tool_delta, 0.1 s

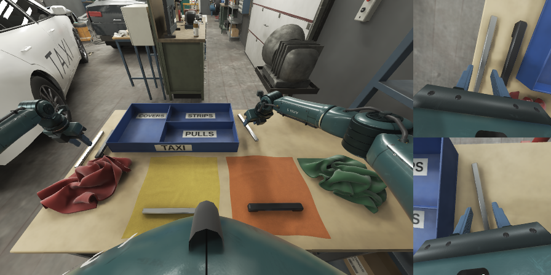R 220 482 587, -12 88 46, 96 -1 27, 44. L -535 476 440, 0 98 21, 100 0 2, 40. Base. Head 0 45. Camera 527, 0 71 71, 100 0 0

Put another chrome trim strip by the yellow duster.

R502499518500500500500 L502502518500500501500
